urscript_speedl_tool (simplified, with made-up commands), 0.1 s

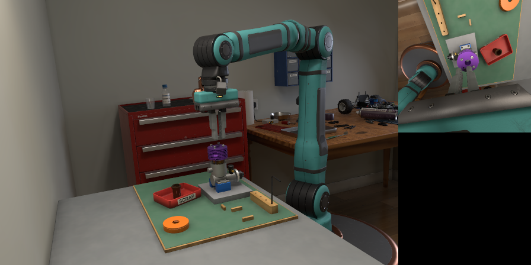R 38 196 902, 0 100 0, -94 0 -35, 11. Camera 372, -2 20 98, 100 8 0

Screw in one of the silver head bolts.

speedl(in_tool([0.010, 0.001, 0.000, 0.00, 0.00, -1.42]), a=5)
rq_move(228)
